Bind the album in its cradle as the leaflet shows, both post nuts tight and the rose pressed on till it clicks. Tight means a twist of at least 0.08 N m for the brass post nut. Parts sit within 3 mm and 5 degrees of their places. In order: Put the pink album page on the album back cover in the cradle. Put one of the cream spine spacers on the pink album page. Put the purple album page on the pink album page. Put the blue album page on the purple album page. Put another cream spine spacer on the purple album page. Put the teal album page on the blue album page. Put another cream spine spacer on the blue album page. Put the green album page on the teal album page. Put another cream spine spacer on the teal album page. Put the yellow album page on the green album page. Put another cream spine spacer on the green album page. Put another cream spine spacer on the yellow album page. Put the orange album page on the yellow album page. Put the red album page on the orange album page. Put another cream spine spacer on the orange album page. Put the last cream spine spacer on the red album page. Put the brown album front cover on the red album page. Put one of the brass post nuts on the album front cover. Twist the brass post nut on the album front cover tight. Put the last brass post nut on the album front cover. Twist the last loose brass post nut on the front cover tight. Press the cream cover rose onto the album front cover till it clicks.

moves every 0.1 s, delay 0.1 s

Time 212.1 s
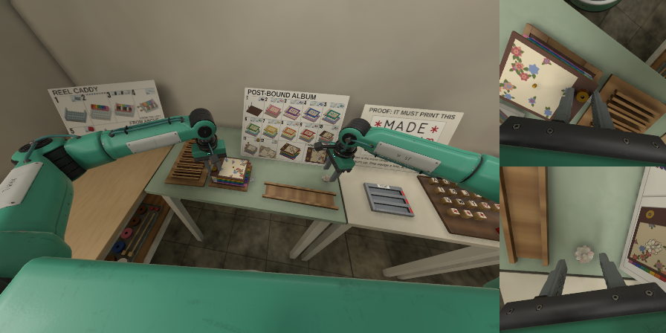C550 R582640354500600500491500600052e647572287 L465632353499600500406499466028e381578316

L500499499501446500500e501506499
L500500499500446499500
L500499500500446499500
L499499499500449500500e502506500
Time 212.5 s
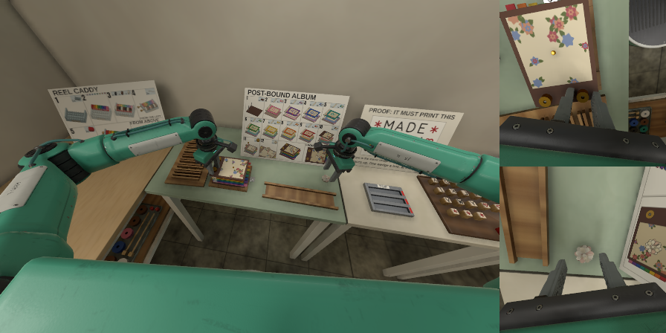C550 R582640354500600500491500600052e647572287 L466632353500600500461500408028e381582315

L499499499500468500500
hold
hold
L500499499501500500485
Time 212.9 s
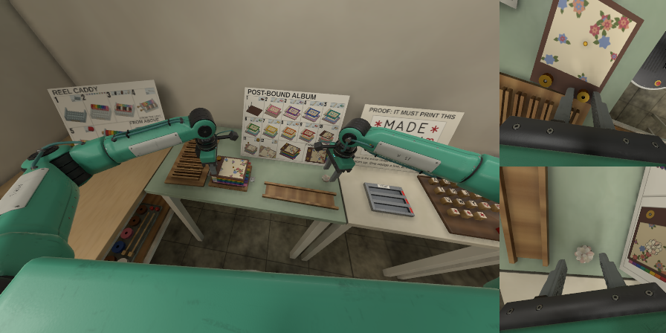C550 R582640354500600500491500600052e647572287 L465632353500600500509500400028e382583315

hold
hold
hold
L500499499500504500500
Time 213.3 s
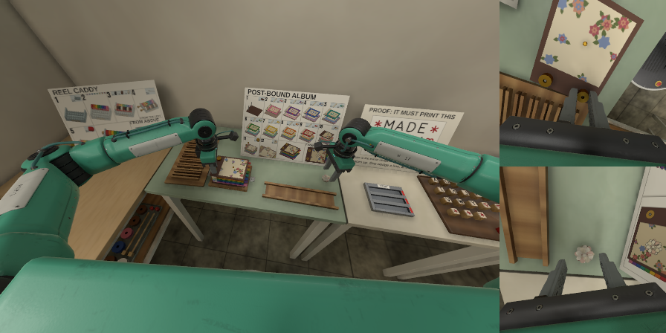C550 R582640354500600500491500600052e647572287 L466632353500600500509500400018e382583315

L500499499500523500500
L500499499500544500500
L500499499500553500500e501491503
L500499499500554501500
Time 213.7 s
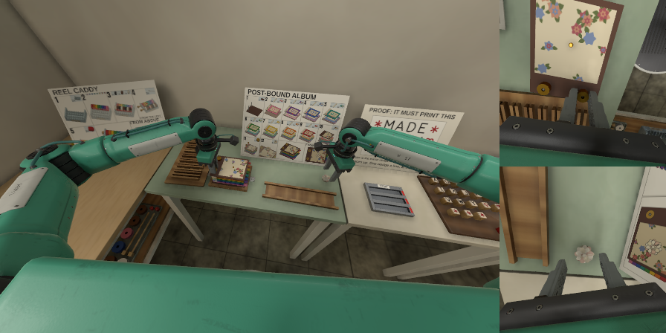C550 R582640354500600500491500600052e647572287 L466632353500600500475500403018e381582315

L499499499500554501500
L499499499500554500500
L499499499500554500500
L500499499500554501500e501492503
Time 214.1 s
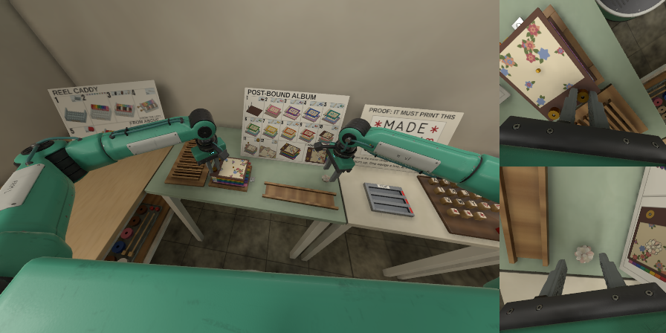C550 R582640354500600500491500600052e647572287 L465632353500600500412500453018e381579316

L500499499500554501500
L500499499500554501500
L499499499500554500500
L499499499500554500500e500491502
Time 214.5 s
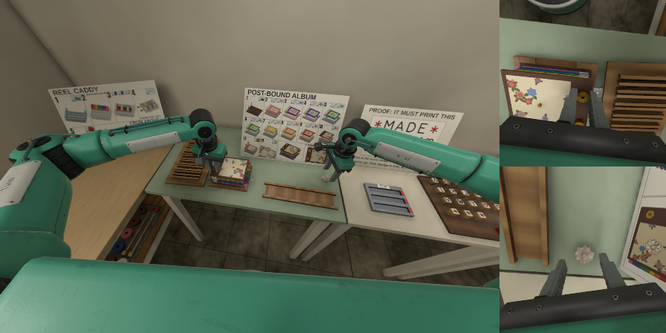C550 R582640354500600500491500600052e647572287 L466632353500600500406500533018e381577316

L499499499500554501500
L499499499500554501500
L500499499500554500500
L500499499500554500500
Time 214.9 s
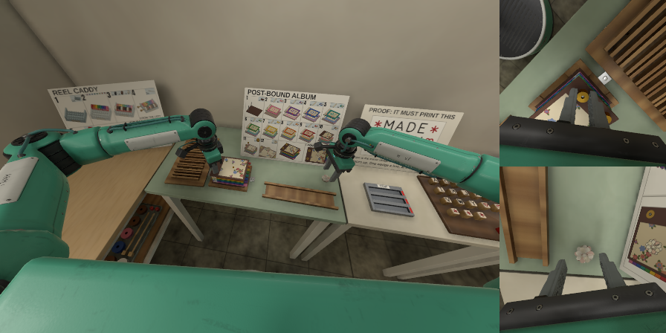C550 R582640354500600500491500600052e647572287 L465632353500600500461500592018e380574317

L499499499500554500500e501493502
L499499499500554500500
L499499499500554500500
L500499499500554500500
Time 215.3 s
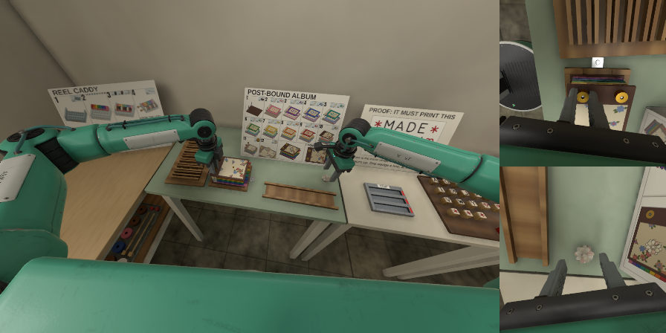C550 R582640354500600500491500600052e647572287 L465632353500600500541500591018e380571317

L500499499501554500500e502494502
L500499499501554500500
L499499499500555501500
L499499499500554501500
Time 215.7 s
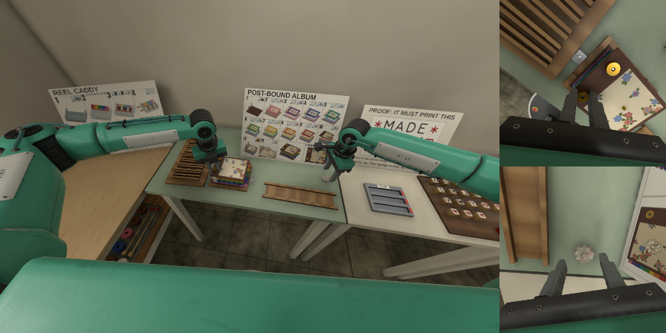C550 R582640354500600500491500600052e647572287 L466632353500600500595500531018e380569317

L499499499500554500500e502494502
L500500499500554500500
L500500499500554500500
L500499499500551500500
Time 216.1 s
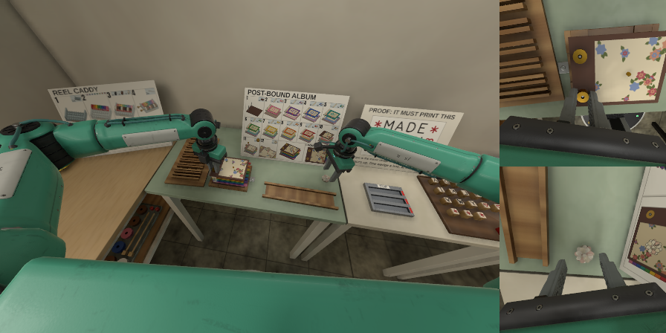C550 R582640354500600500491500600052e647572287 L466632353499600500587501451018e381567318

L499499499500531500500
L499499499500510500500
L499499499500502500500
hold
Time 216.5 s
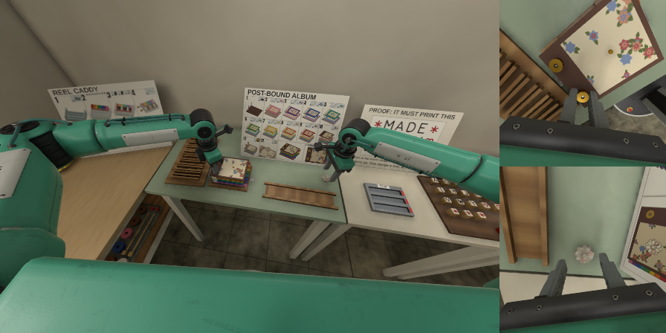C550 R582640354500600500491500600052e647572287 L465632353500600500554500416018e380567318

hold
L500499499500500500514
L500499499500500500510
hold
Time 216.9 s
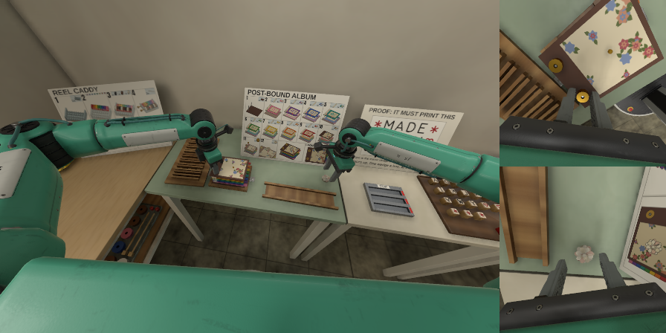C550 R582640354500600500491500600052e647572287 L466632353500600500554500416028e380567318

hold
L499500499500496500500
L499500499500477500500e501499501
L500499499500456500500
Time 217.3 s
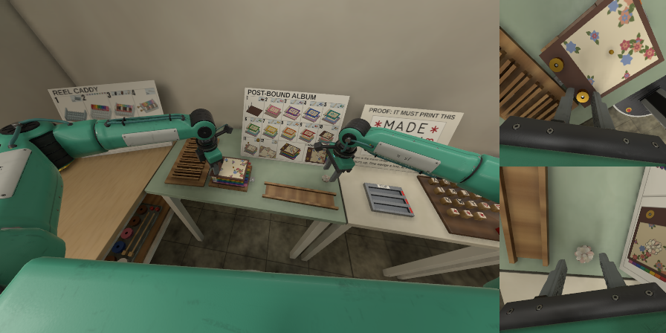C550 R582640354500600500491500600052e647572287 L466632353500600500556500417028e380567318

L500499499500447500500
L500499499501446500500
L499499500501446500500
L499499499500446500500e500502500
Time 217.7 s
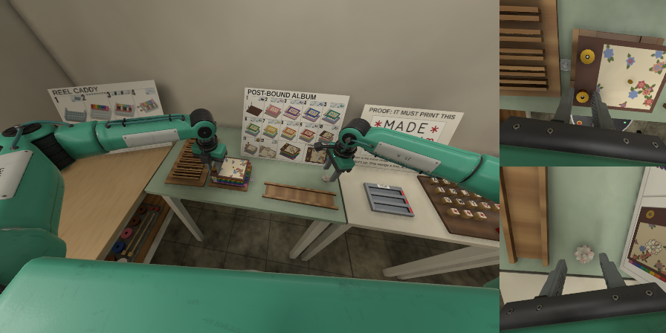C550 R582640354500600500491500600052e647572287 L466632353500600500597500476028e381568318

L500500499500446500500
L500499499500446500500
L500499499500446499500
L499499499500446500500e501504500
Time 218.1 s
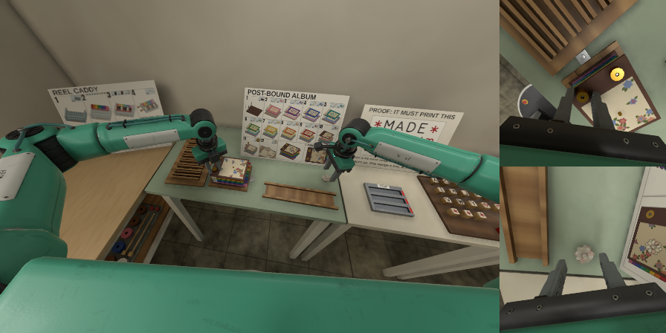C550 R582640354500600500491500600052e647572287 L466632353499600500583501556028e381570317

L499499499500446500500
L500500499500446500500
L500500499500446500500
L500499499501446500500e500503500
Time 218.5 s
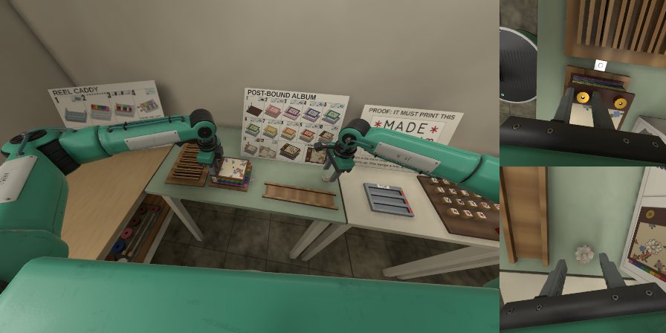C550 R582640354500600500491500600052e647572287 L466632353500600500505500600028e381573317

L499499499500446500500
L499499499500446500500
L500499499500446500500
L500499499500446499500e502505500
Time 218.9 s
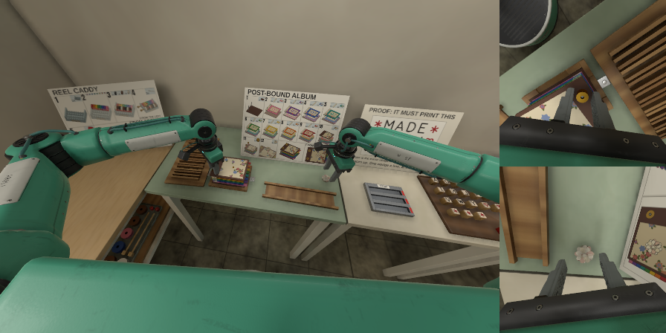C550 R582640354500600500491500600052e647572287 L465632353499600500437499578028e381574317

L500499499500446499500
L500499499500446500500
L500500499500446500500
L499500499501446500500e501506499
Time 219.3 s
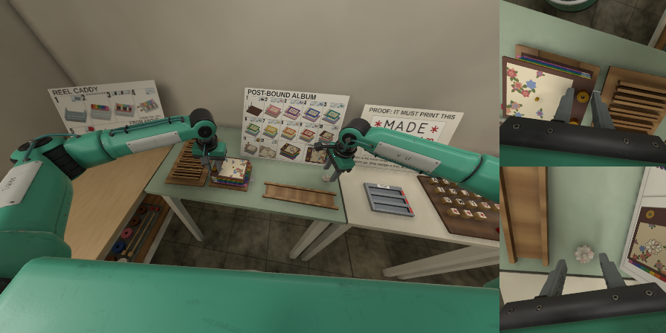C550 R582640354500600500491500600052e647572287 L466632353499600500400499496028e381577316

L499500499500446500500
L500499499500446499500
L500499499500446500500e502506500
L500499499500446500500
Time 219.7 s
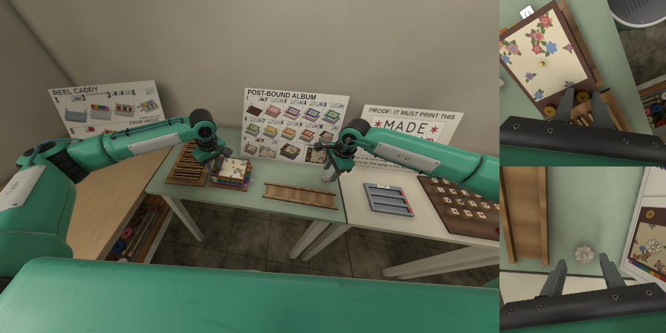C550 R582640354500600500491500600052e647572287 L465632353500600500435500424028e381581315

L500498500501446500500
L499499499501450500500e502507499
L499500498500469500500
L500500499500489500500
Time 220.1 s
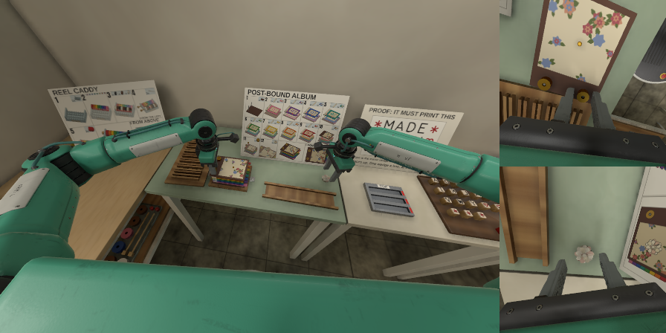C550 R582640354500600500491500600052e647572287 L465632353499600500505500400028e382583315

hold
L500499499500501500486
hold
hold
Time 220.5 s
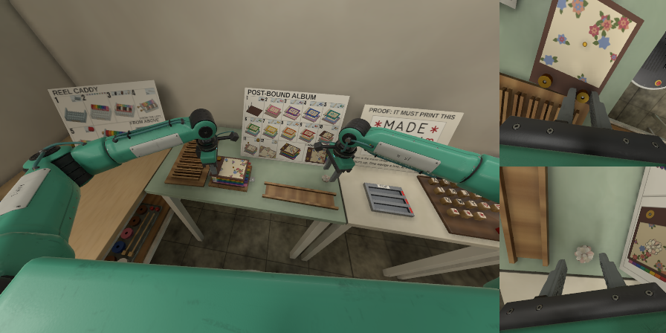C550 R582640354500600500491500600052e647572287 L466632353499600500509500400018e382584315

hold
L499499499500503500500
L499499499500523500500
L499499499500543500500
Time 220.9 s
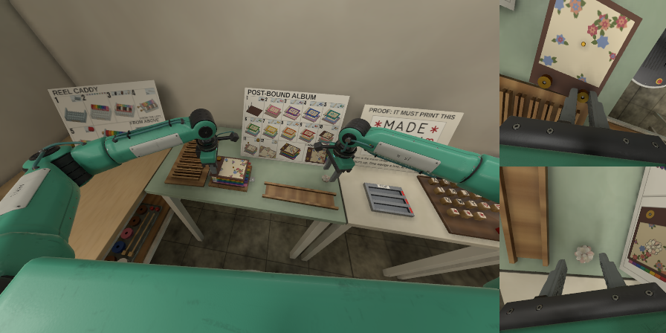C550 R582640354500600500491500600052e647572287 L466632353499600500507500400017e382584315

L500499499500552500500e498491502
L500499499500554500500
L500499499500554500500
L500499499500554500500
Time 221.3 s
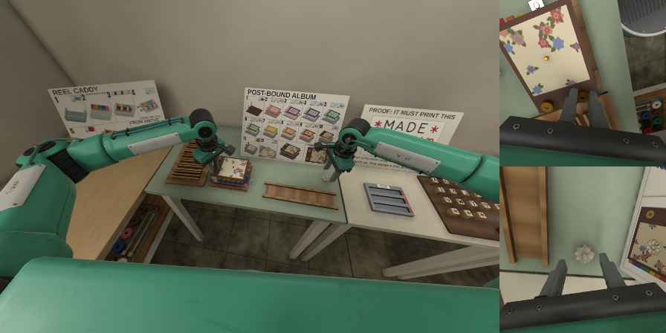C550 R582640354500600500491500600052e647572287 L466632353499600500430500428017e381580316

L500499499500554500500e500492502
L500499499500554500500
L500499499500555500500
L499499499500554500500
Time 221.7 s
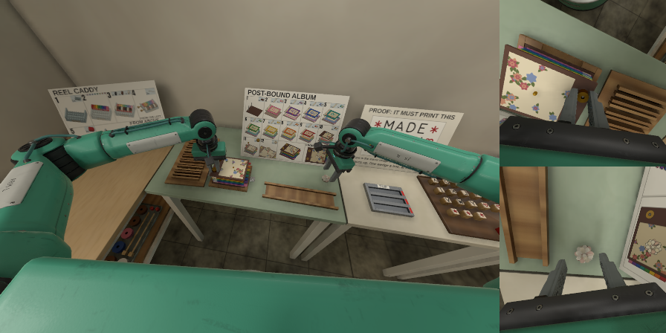C550 R582640354500600500491500600052e647572287 L466632353500600500400500503017e381578316

L499499499500554500500e502492503
L500499499500554501500
L500499499500554501500
L500499499500554500500
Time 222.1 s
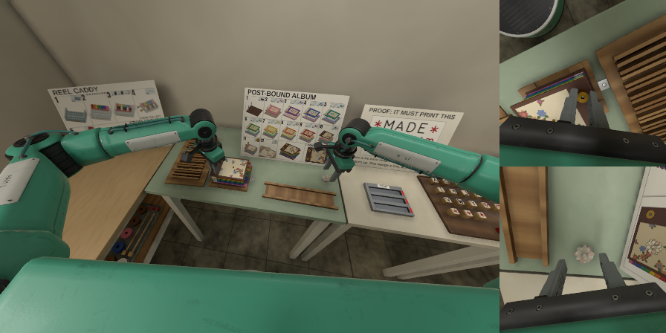C550 R582640354500600500491500600052e647572287 L466632353500600500427500568017e381575317

L499499500500554500500e501493502
L499499499500554500500
L500499499500554500500
L500499499500554500500
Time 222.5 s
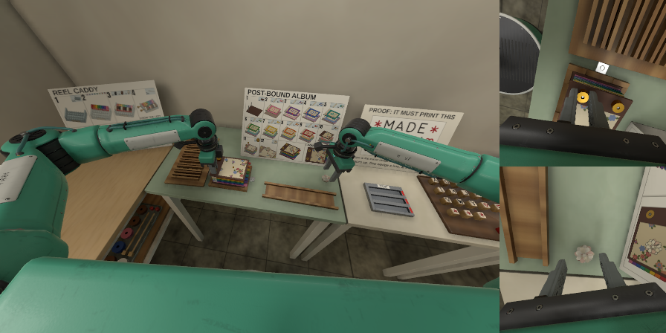C550 R582640354500600500491500600052e647572287 L465632353500600500511500599017e380572317

L500499499500554500500e501494502
L500499499500554500500
L499499499500554500500
L499499499500554500500
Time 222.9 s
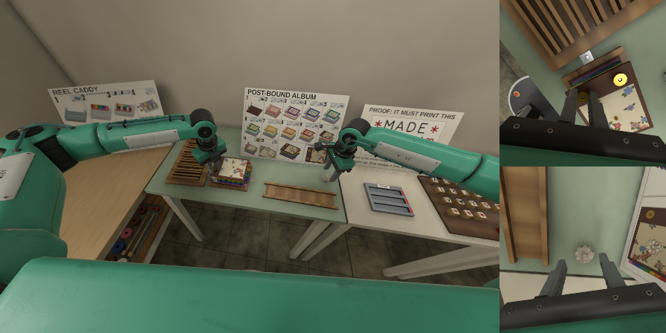C550 R582640354500600500491500600052e647572287 L466632353500600500581501559017e381570317

L499499499500555500500e502494502
L500499499500554500500
L500499499500554500500
L499499499500554500500
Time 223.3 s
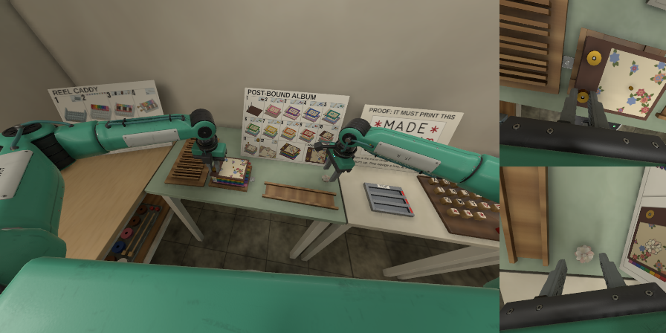C550 R582640354500600500491500600052e647572287 L466632353500600500598500480017e381568318

L499499499500554500500e502493502
L499499499500550500500
L499499499500531500500
L499499499500511500500
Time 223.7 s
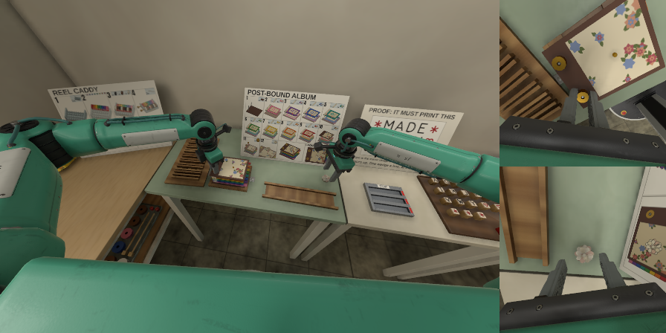C550 R582640354500600500491500600052e647572287 L465632353500600500558500418017e380566318

hold
hold
L499499499500500500514
L499499499500500500511
hold
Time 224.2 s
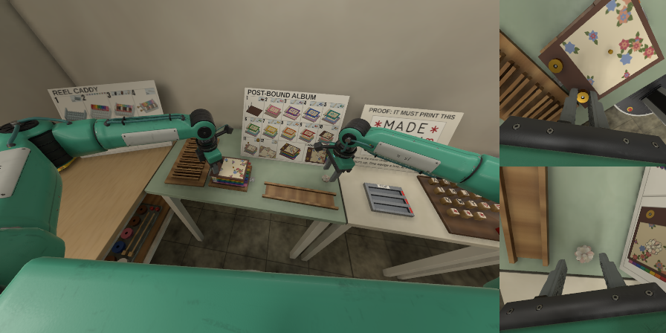C550 R582640354500600500491500600052e647572287 L465632353500600500554500416023e380566318

L500499499
L500499499501496500500
L500499499501478500500
L500499499500458500500
